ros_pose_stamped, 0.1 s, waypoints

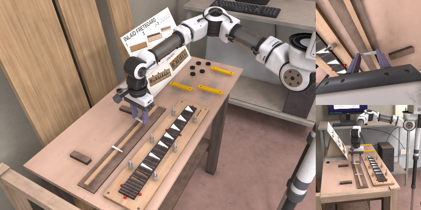R 707 270 52, 0 0 -100, 100 -9 0, 45. Base. Camera 175 887 753, 46 -64 -62, -82 -57 -2
pose: {position: {x: 0.7072, y: 0.2697, z: 0.0516}, orientation: {x: -0.740, y: -0.673, z: 0.001, w: 0.001}}
gripper: {position: 0.0453}
base: {forward: 0.0000, left: 0.0000, turn_left: 0.000}

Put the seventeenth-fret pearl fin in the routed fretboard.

pose: {position: {x: 0.6651, y: 0.3305, z: 0.0889}, orientation: {x: -0.742, y: -0.671, z: 0.002, w: 0.002}}
gripper: {position: 0.0395}
base: {forward: -0.0002, left: -0.0004, turn_left: 0.000}
